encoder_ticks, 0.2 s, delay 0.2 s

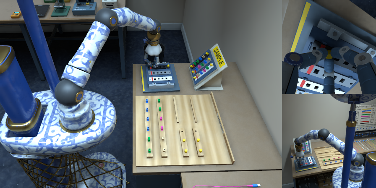R joints -61 51 -17 74 15 57 40, 426 438 66, 1 0 -100, 100 1 1, 8, tips 0 -11 146, 11 6 146, -10 6 146. Torso joints 534. Base. Camera 349 -694 962, 0 70 -71, 100 -1 -1
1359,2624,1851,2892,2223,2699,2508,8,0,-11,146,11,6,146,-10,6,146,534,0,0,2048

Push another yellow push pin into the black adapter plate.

1358,2615,1850,2901,2222,2698,2507,0,0,-4,142,1,1,141,0,0,140,534,0,0,2048
